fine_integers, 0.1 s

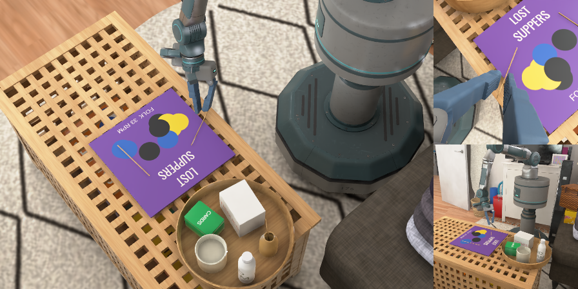R 498 254 539, -12 48 -87, 96 -16 -23, 11. Camera 303 1297 2167, 7 -49 -87, -100 -9 -3
49791,25429,53917,-20739,-16581,-2869,1100

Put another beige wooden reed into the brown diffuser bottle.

49630,24539,54442,-19398,-16035,-4185,1800
